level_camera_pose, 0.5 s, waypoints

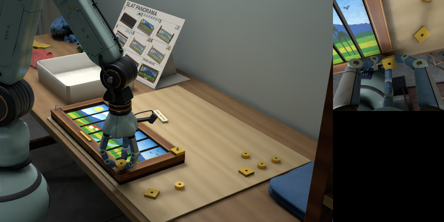R -110 688 1126, 0 100 0, -18 0 -98, 34, tips 0 -25 147, 21 12 146, -22 12 147. Base. Camera 1561, 1 43 90, 100 -2 0
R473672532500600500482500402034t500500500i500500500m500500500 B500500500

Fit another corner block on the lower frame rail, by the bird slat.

R473673532499600500482500402019t500508497i493496497m508494497
